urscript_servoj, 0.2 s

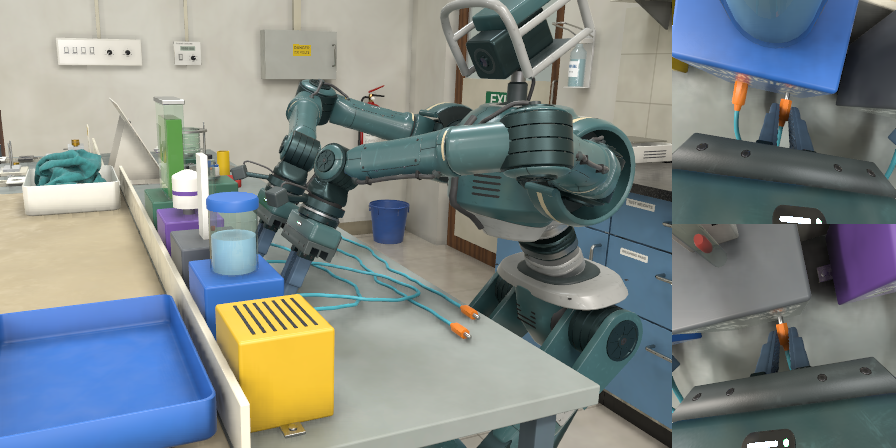R joints 108 16 -110 90 -97 69 -103, 549 -34 55, 42 -2 -91, -1 -100 2, 14. L joints 109 36 -111 101 -100 67 -112, 547 150 54, 42 0 -91, 0 -100 0, 15. Torso joints 248. Base. Camera 823 1032 393, -36 -90 -24, -93 37 1
servoj([1.8919, 0.2771, -1.9256, 1.5789, -1.6944, 1.2082, -1.7949]) # right
rq_move(221) # right
servoj([1.8980, 0.6287, -1.9369, 1.7643, -1.7515, 1.1748, -1.9515]) # left
rq_move(221) # left
set_torso([0.248])
set_base([0.000, 0.000, 0.0000])

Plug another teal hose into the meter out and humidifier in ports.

servoj([1.8729, 0.2626, -1.9250, 1.5096, -1.6928, 1.1952, -1.8440]) # right
rq_move(254) # right
servoj([1.8802, 0.6035, -1.9310, 1.6923, -1.7428, 1.1616, -1.9950]) # left
rq_move(254) # left
set_base([0.000, 0.000, 0.0001])
